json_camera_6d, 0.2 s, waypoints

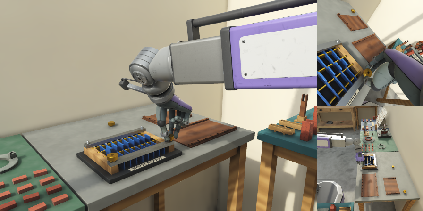R 31 81 746, 0 96 26, 59 -22 78, 17, tips 13 31 121, 24 64 122, 6 62 122, -8 28 65, -17 31 57. Base. Camera 337, -1 -96 -27
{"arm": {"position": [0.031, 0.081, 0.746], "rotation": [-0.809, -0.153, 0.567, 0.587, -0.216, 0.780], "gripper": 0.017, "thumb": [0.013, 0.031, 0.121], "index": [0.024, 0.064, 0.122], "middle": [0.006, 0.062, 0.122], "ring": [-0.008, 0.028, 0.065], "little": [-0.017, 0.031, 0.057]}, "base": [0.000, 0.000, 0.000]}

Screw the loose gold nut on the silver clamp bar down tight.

{"arm": {"position": [0.030, 0.079, 0.747], "rotation": [-0.439, -0.233, 0.868, 0.899, -0.128, 0.420], "gripper": 0.003, "thumb": [0.017, 0.043, 0.117], "index": [0.023, 0.060, 0.122], "middle": [0.006, 0.057, 0.120], "ring": [-0.008, 0.028, 0.064], "little": [-0.017, 0.031, 0.057]}, "base": [-0.001, 0.000, 0.000]}
